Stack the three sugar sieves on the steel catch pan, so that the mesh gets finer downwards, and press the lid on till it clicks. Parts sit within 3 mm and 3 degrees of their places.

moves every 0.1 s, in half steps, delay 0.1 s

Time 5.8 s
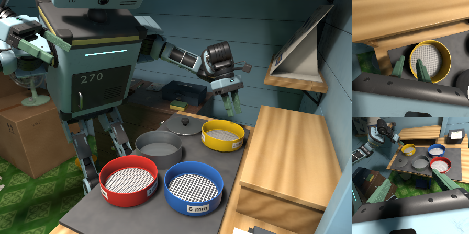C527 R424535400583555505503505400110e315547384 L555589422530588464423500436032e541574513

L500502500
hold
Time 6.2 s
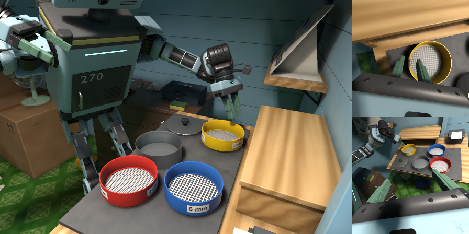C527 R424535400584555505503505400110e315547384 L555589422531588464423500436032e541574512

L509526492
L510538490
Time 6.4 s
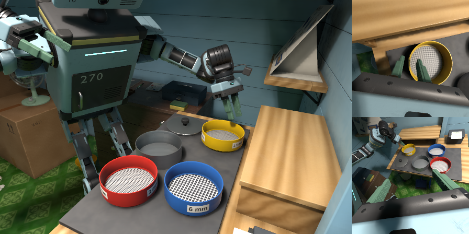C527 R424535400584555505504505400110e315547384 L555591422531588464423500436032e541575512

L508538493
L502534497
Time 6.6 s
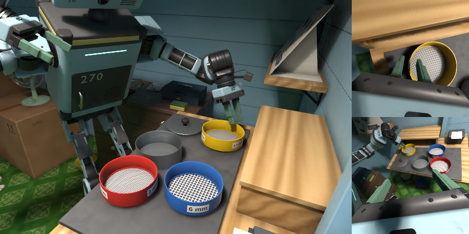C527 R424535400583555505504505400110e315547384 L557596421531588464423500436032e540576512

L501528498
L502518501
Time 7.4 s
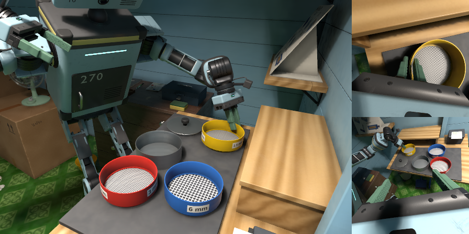C527 R424535400584555505504505400110e315547384 L557600420531588464423500436008e539579513

hold
hold
hold
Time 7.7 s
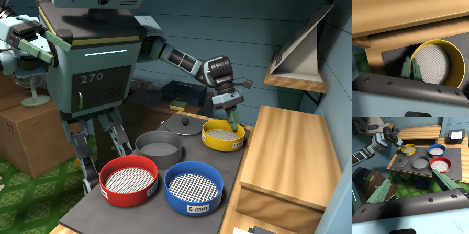C527 R424535400584555505504505400110e315547384 L557600420531588464424500436004e539579513

hold
L487476494
L473452489502502501500
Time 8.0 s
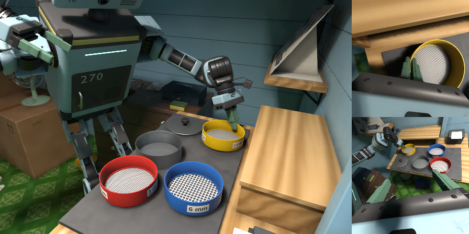C527 R424535400583555505504505400110e315547384 L557600420531588464424500435004e539579513

L457440477500506500500
L442442467500510500500
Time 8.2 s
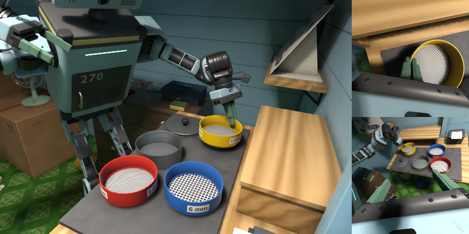C527 R424535400583555505504505400110e315547384 L553594419530588464423500436004e540577510

L428452459500516500500
L421464455499520502500
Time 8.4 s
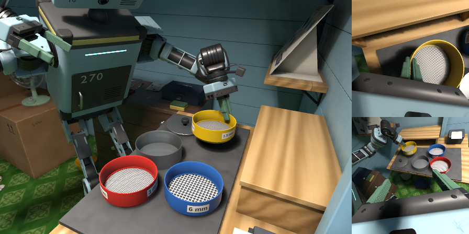C527 R424535400583555505503505400110e315547384 L546588415528588463420500440004e539574505

L416474451499522502500
L413476449499522502500
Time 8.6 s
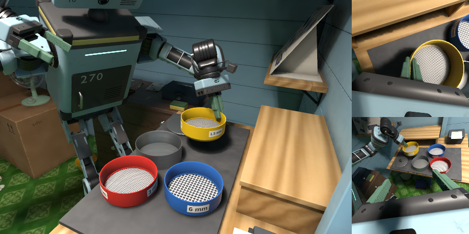C527 R424535400583555505503505400110e315547384 L537584410525588460415500447004e538573499

L413482449500522500500
L414488450500520500500
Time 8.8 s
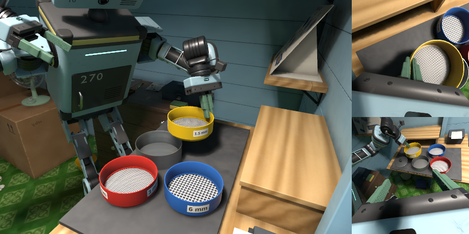C527 R424535400583555505503505400110e315547384 L527582404521588458411500454004e535571493

L421498455499518502500
L430506460499518502500
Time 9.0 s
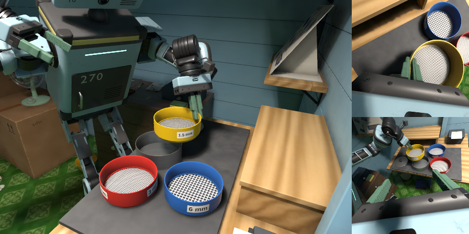C527 R424535400583555505503505400110e315547384 L518581398518588457408500461004e532570487

L448516469499514502500
L463520479499510502500
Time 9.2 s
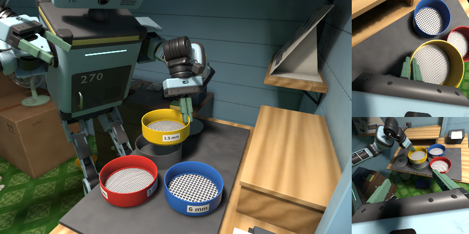C527 R424535400583555505503505400110e315547384 L510582394515588456405500467004e529570482

L480514490
L494504498500502500500
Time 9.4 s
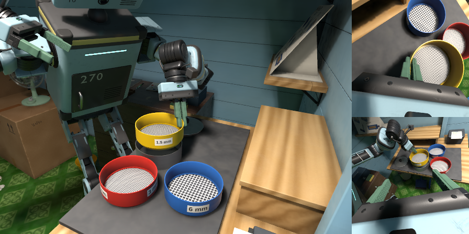C527 R424535400583555505503505400110e315547384 L507585392514588455405500470004e527571480

hold
hold
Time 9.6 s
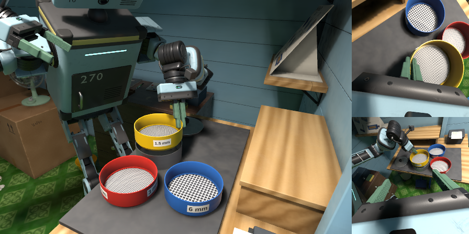C527 R424535400583555505504505400110e315547384 L507585392514588455404500471004e526572480

L501506498
L501512498499500502500
L501514498
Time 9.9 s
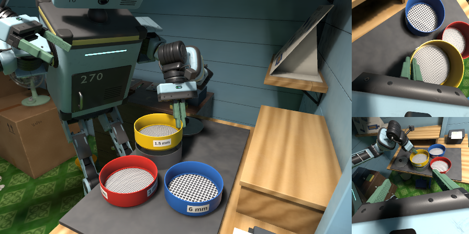C527 R424535400584555505504505400110e315547384 L507585392514588455404500471004e526572480

L501512498
L500512500
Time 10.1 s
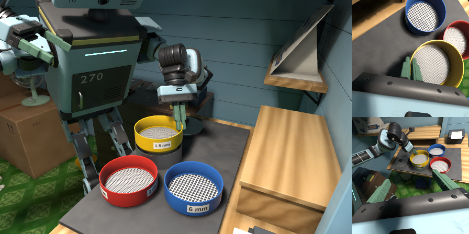C527 R424535400583555505504505400110e315547384 L507587392513588455404499471004e526573481

L500512500
L500510500
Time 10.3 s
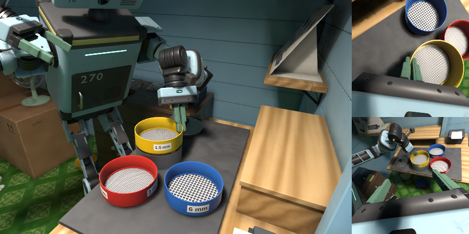C527 R424535400584555505504505400110e315547384 L507588392513588455404499471004e526573481

L500508500
hold
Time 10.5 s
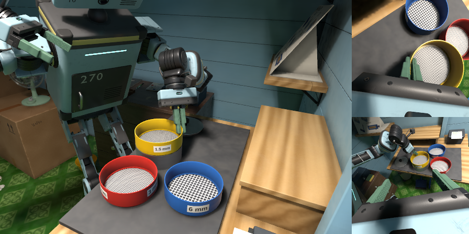C527 R424535400583555505504505400110e315547384 L507590392513588455404499471004e526574481

hold
hold
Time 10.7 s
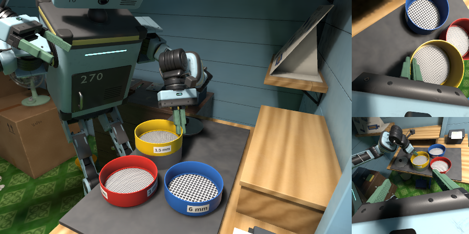C527 R424535400584555505504505400110e315547384 L507590392513588455404499471004e526574481

R510514485502504504460e504494495 L500500500500500500520
R519528469501510508460e519506482
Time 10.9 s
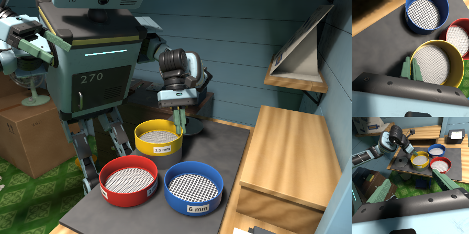C527 R425535400583555505503505400108e315547384 L507590392513588455404499471004e526574481

R528538458501514511460 L503488502500500500523
R537550447502518514460 L509466507
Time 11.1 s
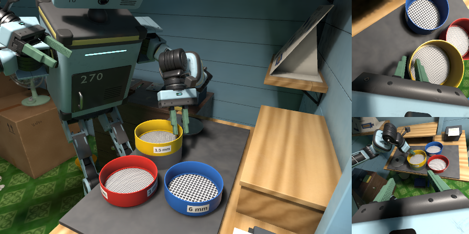C527 R427539396581558502498505400079e317547383 L507590392513588455404499471030e526574481

R543560439503520515460 L520446516e510478500
R545562434504522518500 L530436529503498500500e518468506
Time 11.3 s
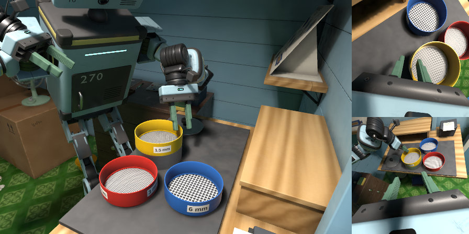C527 R432545389578562497491506401050e324552378 L509585393513588455404499471032e527573481

R545564431504524518500 L543436539504496501500e534450522
R545566431502524520500 L552440547504494501500e546436539
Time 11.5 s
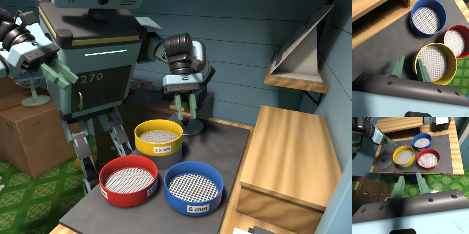C527 R437552382573568492482507402032e331556374 L512578397514589456405499470032e529569482

R545564433502524520500 L557446553504494501500e546438549
R543562432504524518500 L561452556504494501500e542442556
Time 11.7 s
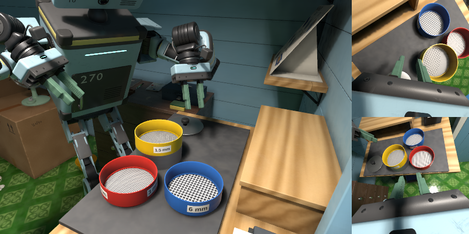C527 R442559374567573487473507404032e339560371 L518571402515589457406500467032e534563486

R543564429504524518500 L561464556503494502500e535460559
R543566429502526520500 L556478552503496502500e526480551
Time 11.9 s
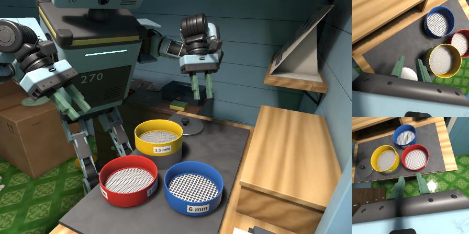C527 R446566367560578482464507407032e346563369 L525566408515590459406500465032e539556493

R543564432502526520500 L546496542503496500500
R543562432504524518500 L535514530503496500500
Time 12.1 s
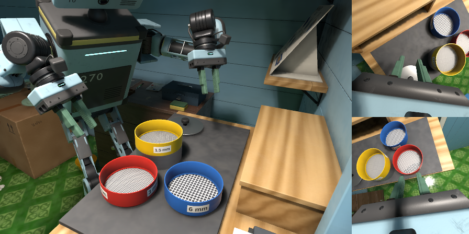C527 R451573359552582478455505411032e353565368 L531564414515590460407500464032e542554499

R541558435503522515500 L521518519
R536554442502520514500 L509510507
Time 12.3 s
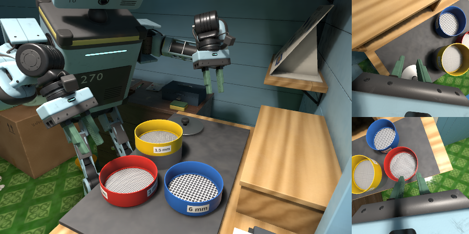C527 R456579352545586475447503415032e361567367 L535566417516591461407500463032e543554502

R528544451501516511500
R523534462501508506500
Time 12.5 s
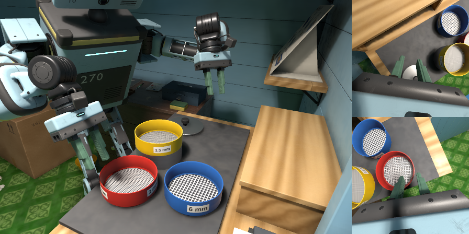C527 R460585346538588473442501419032e367568367 L535567417516591461407500463032e544555504

R515524474
hold
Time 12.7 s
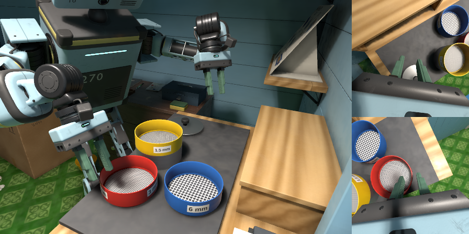C527 R462588342536589473440500420032e371569367 L535567417516591461407500463032e544555504

R501502498
hold
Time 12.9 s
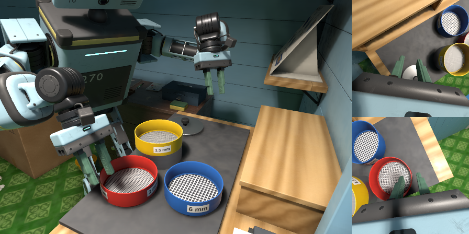C527 R463589341537589473440500420032e372569367 L535567417516591461407500463032e544555504

hold
R506516492
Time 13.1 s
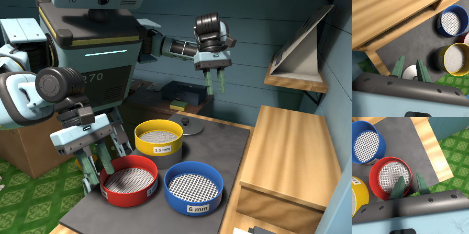C527 R463589341537589473440500420032e372569367 L535567417516591461407500463032e544555504

R511532489
R512540491 L500500500
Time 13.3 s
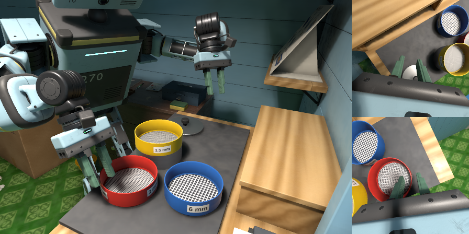C527 R464592340537589473440500420032e372570367 L535567417516591461407500463032e544555504

R507536495
R502532497
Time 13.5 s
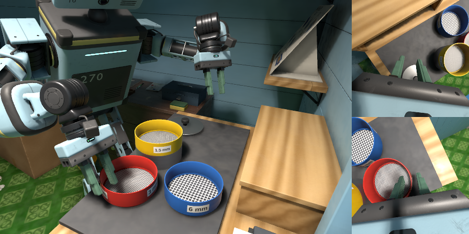C527 R465596340537589473440500420032e373571368 L535567417516591461407500463032e544555504

R501522498
R500512500
